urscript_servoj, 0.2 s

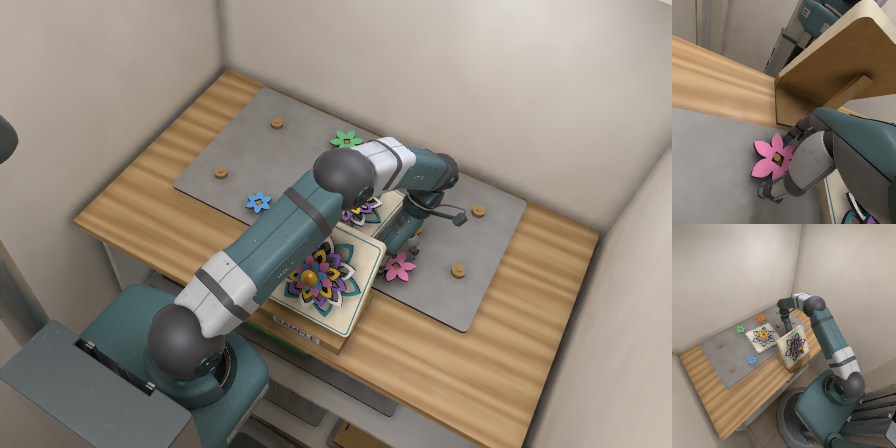R joints 15 61 70 84 -165, 537 -149 33, -1 -15 -99, -90 44 -6, 47, tips 15 4 125, 15 89 126, 6 43 75. Torso joints 690. Base. Camera -218 -365 1209, 53 26 -81, 52 -85 7
servoj([0.2560, 1.0634, 1.2191, 1.4635, -2.8868])
rq_move(130)
set_thumb([0.015, 0.004, 0.125])
set_index([0.015, 0.089, 0.126])
set_middle([0.006, 0.043, 0.075])
set_torso([0.690])
set_base([0.000, 0.000, 0.0000])

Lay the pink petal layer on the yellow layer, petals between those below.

servoj([0.2544, 1.1215, 1.1337, 1.5548, -2.8643])
set_base([0.000, 0.000, 0.0004])
